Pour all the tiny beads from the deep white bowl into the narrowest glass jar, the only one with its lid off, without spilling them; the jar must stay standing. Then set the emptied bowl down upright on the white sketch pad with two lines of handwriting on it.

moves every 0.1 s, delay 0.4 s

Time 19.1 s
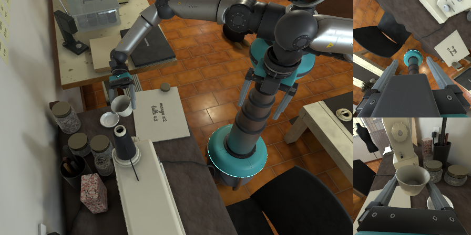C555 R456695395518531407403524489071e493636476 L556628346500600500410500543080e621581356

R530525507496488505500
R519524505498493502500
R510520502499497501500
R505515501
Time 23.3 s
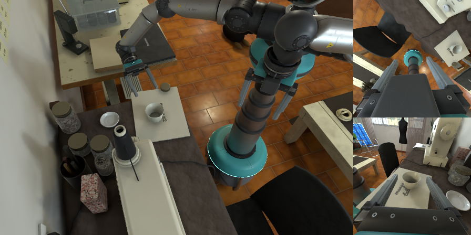C555 R475699422548526416413500451080e494636479 L556628346500600500410500543080e621581356

hold
hold
hold
hold
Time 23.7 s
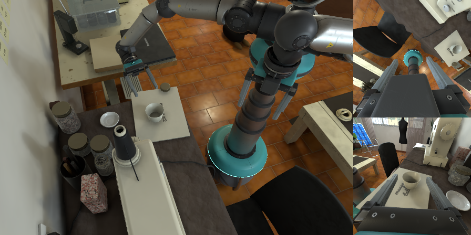C555 R475699422548526416413500451080e494636479 L556628346500600500410500543080e621581356

done
